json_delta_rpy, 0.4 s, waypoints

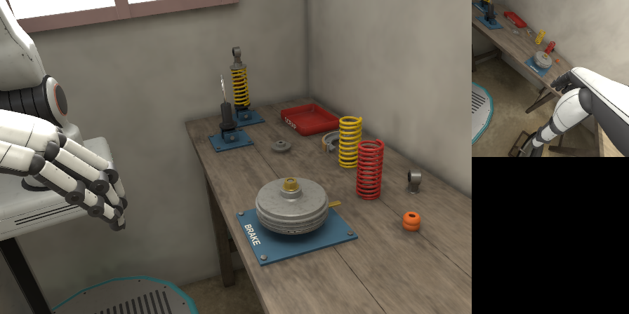R 94 -465 231, 0 0 -100, 100 0 0, 136, tips 21 -15 175, 30 148 177, 6 149 178, -18 150 173, -40 147 146. Base. Camera 198 -917 497, 29 84 -46, 92 -38 -11

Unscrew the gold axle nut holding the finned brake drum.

{"arm": {"grip": 0.92, "index": {"index_x": -4.6, "index_y": 0.0, "index_z": 0.0}, "middle": {"middle_x": 0.5, "middle_y": -44.9, "middle_z": -11.5}, "ring": {"ring_x": 0.5, "ring_y": -37.0, "ring_z": -3.5}, "little": {"little_x": 1.0, "little_y": -17.0, "little_z": 5.5}}}
